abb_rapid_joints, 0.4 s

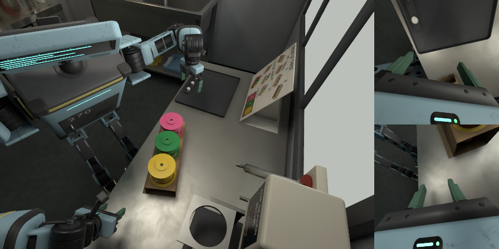R joints 129 41 -103 90 -50 74 -83, 507 -144 72, -31 49 -82, 84 54 0, 55. L joints 136 107 -80 139 -74 108 -59, 267 439 145, 0 -1 -100, 100 -6 0, 110. Torso joints 329. Base. Camera 801 -117 751, -45 46 -77, 69 73 3
T_ROB_R: MoveAbsJ [128.5,41.4,-102.6,90.0,-49.8,74.4,-82.6], vmax, fine, tool0;
T_ROB_R: g_MoveTo 54.5;
T_ROB_L: MoveAbsJ [135.6,106.7,-79.8,138.7,-74.4,107.6,-59.2], vmax, fine, tool0;
T_ROB_L: g_MoveTo 110.0;
Set_torso [329.5];
Set_base [0.0,0.0,0.0];

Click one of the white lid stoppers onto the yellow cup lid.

T_ROB_R: MoveAbsJ [128.2,41.3,-102.7,89.8,-49.9,74.2,-82.8], vmax, fine, tool0;
T_ROB_L: MoveAbsJ [120.9,125.4,-79.4,137.5,-82.5,96.0,-82.0], vmax, fine, tool0;
Set_torso [331.8];
Set_base [-0.1,0.0,0.0];
